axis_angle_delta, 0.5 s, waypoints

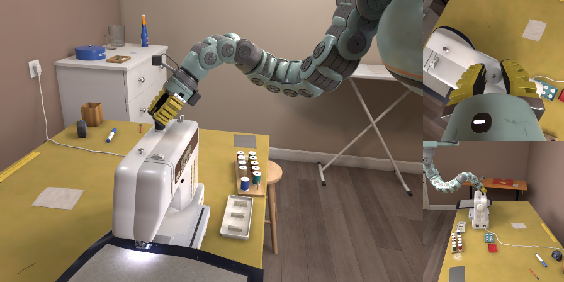R 498 381 341, 12 65 -75, 98 -18 1, 25. Camera -242 750 639, 74 -54 -41, -57 -82 3

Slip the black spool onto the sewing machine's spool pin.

position: 0.0 0.0 0.1; rotation: -0.02 -0.04 1.00 0.5; gripper: 4.1
